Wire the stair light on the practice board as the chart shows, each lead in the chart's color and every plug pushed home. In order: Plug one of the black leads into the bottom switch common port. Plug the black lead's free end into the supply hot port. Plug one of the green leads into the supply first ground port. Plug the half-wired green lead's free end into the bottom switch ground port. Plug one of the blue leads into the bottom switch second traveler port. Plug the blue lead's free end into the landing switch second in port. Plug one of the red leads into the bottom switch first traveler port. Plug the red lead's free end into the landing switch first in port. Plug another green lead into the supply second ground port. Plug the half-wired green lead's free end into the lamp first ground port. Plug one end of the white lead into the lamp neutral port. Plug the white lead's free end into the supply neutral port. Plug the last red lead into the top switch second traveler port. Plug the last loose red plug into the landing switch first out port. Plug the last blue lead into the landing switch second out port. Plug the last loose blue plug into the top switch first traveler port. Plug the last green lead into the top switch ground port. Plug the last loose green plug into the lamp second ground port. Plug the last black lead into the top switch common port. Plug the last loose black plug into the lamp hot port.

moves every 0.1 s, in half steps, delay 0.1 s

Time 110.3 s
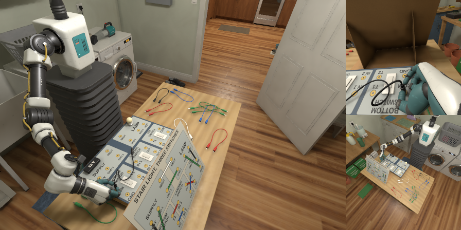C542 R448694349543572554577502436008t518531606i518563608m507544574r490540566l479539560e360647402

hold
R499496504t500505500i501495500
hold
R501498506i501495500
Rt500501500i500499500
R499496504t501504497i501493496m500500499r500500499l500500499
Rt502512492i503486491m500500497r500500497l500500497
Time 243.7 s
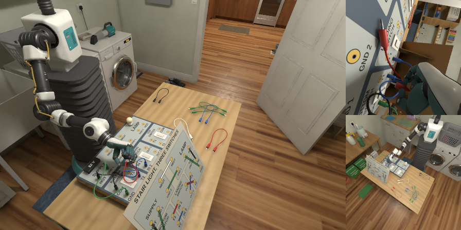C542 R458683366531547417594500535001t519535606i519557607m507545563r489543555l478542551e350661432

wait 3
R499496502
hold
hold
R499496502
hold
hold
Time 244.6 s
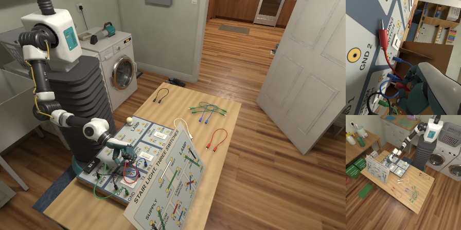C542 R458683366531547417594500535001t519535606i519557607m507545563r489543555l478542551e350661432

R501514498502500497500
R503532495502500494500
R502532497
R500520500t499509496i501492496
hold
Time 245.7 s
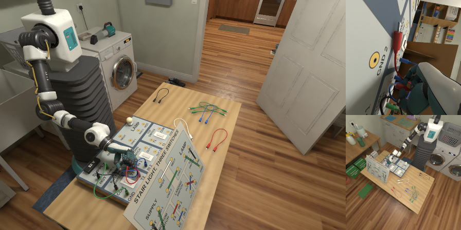C542 R459690365532547418594497535001t518535606i519557608m507545563r489543555l478542551e352662434

R501502503
R501502503i501493497
R499502502t500507497
R498500503
hold
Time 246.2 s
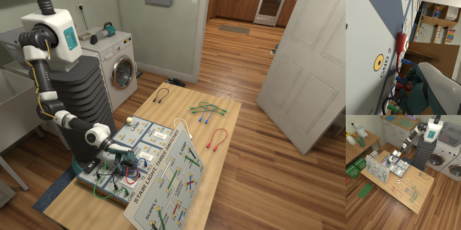C542 R459691365532547418594497535001t518535606i519557608m507545563r489543555l478542551e352662435

hold
Rt501508496i501492496
Rt501510495i501490494
R498498503504502501500t501512494i502489493
R495498507511502502500t502513493i503488493
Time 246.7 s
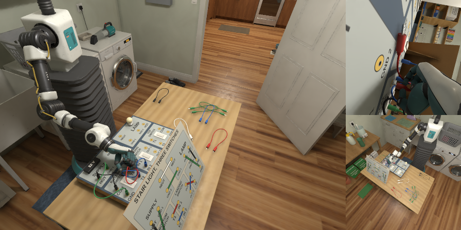C542 R459691365532547418594497535001t518535606i518557608m507545563r489543555l478542551e352662435

R494500508512500503500t502514492i503487492
R494502508511498505500
Rt501513493i502488493
Rt502514492i503486492
hold
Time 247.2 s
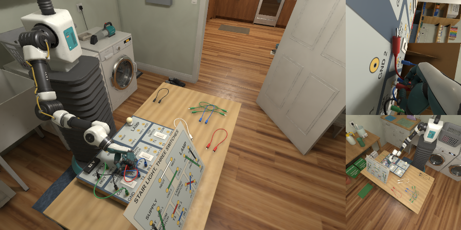C542 R458692366531554422594497534001t518536606i520558608m507545563r489543555l478542551e351661433

hold
hold
Rt502510496i502489494
Rt502508497i502491495
R501500503t502509496i502490494
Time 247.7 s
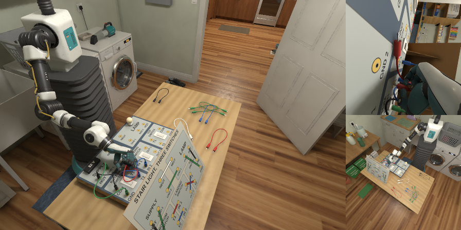C542 R457692366530555422594497534000t516536606i518558609m507545563r489543555l478542551e351661433

R499506504
R497510505t503511494i502489493
R495514504t503513493i502487492
R496518502t504515492i503485490
R496520499t503516491i501483489
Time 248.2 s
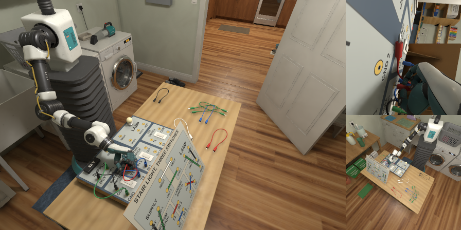C542 R458693367531554422594496535000t516536606i521558609m507545563r489543555l478542551e351662434

R493524500t505518489i501481487
R494524501t505520488i504480486
R496524499
hold
hold
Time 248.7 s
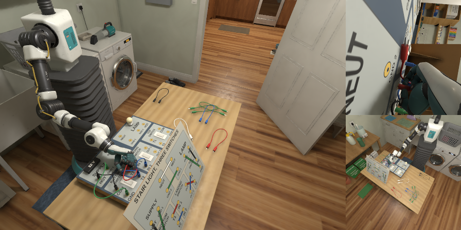C542 R457696367531554422594496535000t514537605i518558608m507545563r489543555l478542551e352662435

hold
R496506499
R496498499
R496496499
R496494499
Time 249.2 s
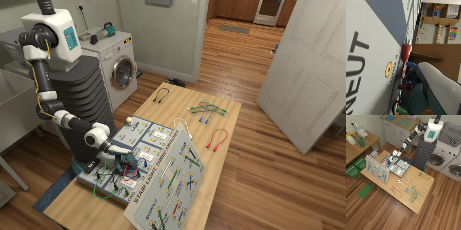C542 R457696367531555422594496535000t514537605i518558608m507545563r489543555l478542551e352662434

R496494502
R496494502
hold
hold
Rt505517489i504481487m500500501r500499501l500499501
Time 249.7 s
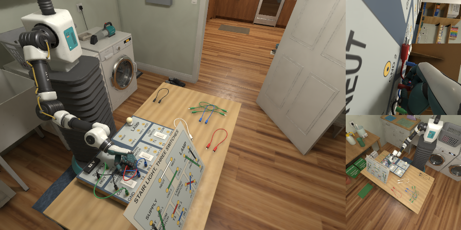C542 R457696367531555422594496534000t515537606i518558609m507545563r489543555l478542551e351662434

Rt504508495i502491493m500499505r501498504l501498503
Rt503497501i500502498m500500506r501498507l501499505
Rt502493501i499506499m500498508r500498508l501499505
Rt501492502i499506500m500499507r500499503l500499503
Ri499505500r500500502l500500502
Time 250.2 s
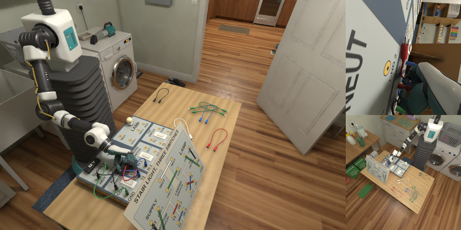C542 R457696367530555422594497534003t518534606i518561607m507544569r490541562l479540555e351662434

Rt500498500i500502500r500500502l500500502
hold
Ri500499500m499500501r500500502
Rl500500501
Rm500501501
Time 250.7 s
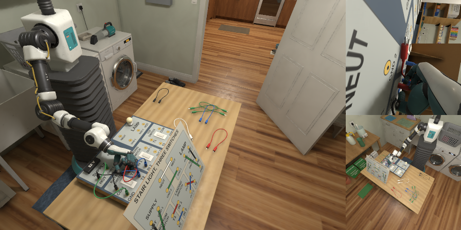C542 R457695367530554422594497534010t518529607i518565607m506543574r490540565l478540558e351662434

Rm500501501
R498492506l501499501
R494486515
R489472526
R486456534
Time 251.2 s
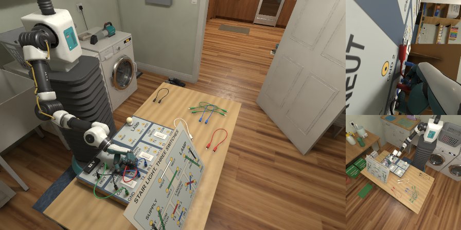C542 R456694368531554422594497535010t518529607i518565608m506544575r490540566l479539560e350662434

R489436534500502500500
R492420526
R497402515505510496500
R503394507510520492500
R508394503513532487500
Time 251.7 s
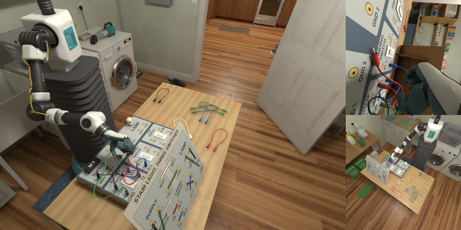C542 R454677374529555422595495531010t518529607i518565608m506544575r490540566l479539560e344660430

R508402503518542481500
R504418508521548476500
R499436516522550471500
R495460525521548469500
R493482534521546466500
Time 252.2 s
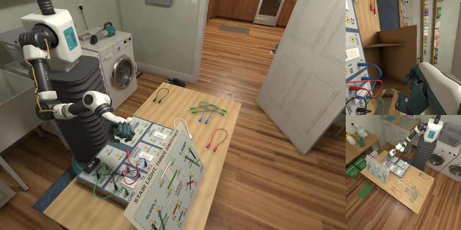C542 R454654376511566425596475492010t518529607i518565608m506544575r490540566l479539560e356659432

R492502543520544463500
R497520551522542461500
R501538559524542461500
R506552565526540462500
R510552560524534468500
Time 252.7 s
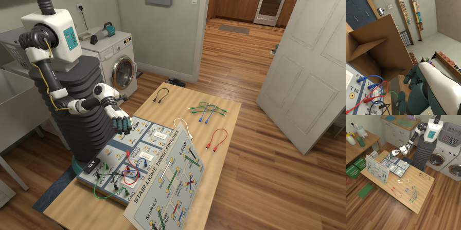C542 R453657388508578438571452448010t518529607i518565608m506544575r490540566l479539560e363667449

R511544551520526475500
R507526532513516485500
R503512514507508493500
hold
hold
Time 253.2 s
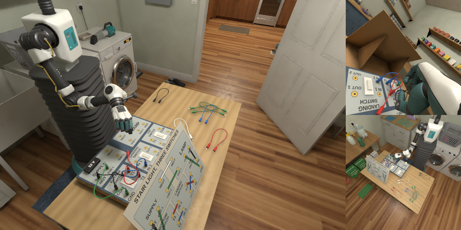C542 R455668399512585449548450428010t518529607i518565608m506544575r490540566l479539560e367670462

hold
B502502496
B509510484
B519520469
B528529454
